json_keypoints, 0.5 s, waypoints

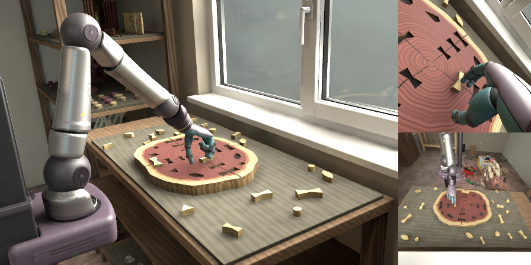R 516 124 76, 1 -6 -100, 99 11 0, 56, tips 15 11 124, 24 83 126, 6 82 125, -10 41 65, -22 39 59. Base. Camera -94 -979 582, 46 83 -31, 86 -50 -6
{"arm": {"points": [514.7, 131.5, 195.3, 478.4, 119.6, 75.4, 553.8, 128.0, 75.8], "thumb": [14.7, 11.3, 124.3], "index": [23.7, 82.6, 125.6], "middle": [6.3, 81.7, 125.3], "ring": [-9.8, 40.7, 65.2], "little": [-21.6, 38.5, 59.1]}, "base": [0.0, 0.0, 0.000]}

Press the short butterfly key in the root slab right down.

{"arm": {"points": [513.1, 131.3, 174.4, 476.5, 119.2, 54.7, 551.5, 127.5, 54.6], "thumb": [14.7, 11.2, 124.3], "index": [23.7, 82.3, 125.7], "middle": [6.3, 82.2, 125.3], "ring": [-9.9, 40.7, 65.4], "little": [-21.4, 38.5, 59.2]}}
